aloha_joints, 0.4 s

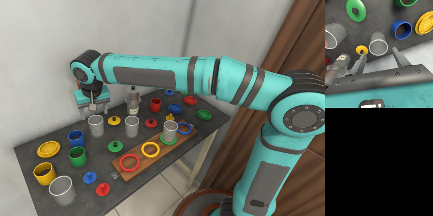R joints -39 4 98 -7 70 41, 595 402 118, 18 0 -98, 0 100 0, 74. Camera 32 492 613, 62 -46 -63, -51 -85 12
[-0.682, 0.073, 1.705, -0.116, 1.222, 0.716, 0.67]

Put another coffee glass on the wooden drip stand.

[-0.682, 0.081, 1.757, -0.119, 1.162, 0.724, 0.67]
